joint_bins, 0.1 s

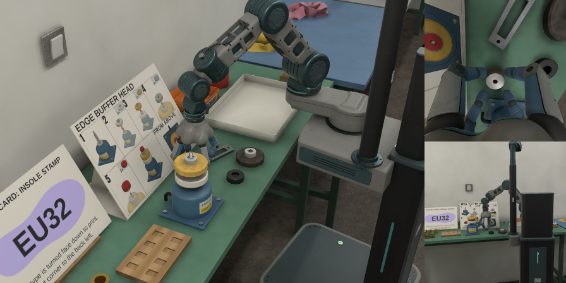R joints -8 -60 32 98 0 50 -84, 376 405 47, 0 0 -100, -88 47 0, 55, tips 0 -37 157, 37 0 157, 0 37 157, -37 0 157. Torso joints 573. Base. Camera -439 1491 1030, 47 -68 -55, -82 -57 0

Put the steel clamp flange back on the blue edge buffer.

128 128 130 128 128 126 128 77 128 128 128 127 128 128 128 127 128 128 128 128 128 128 128 128
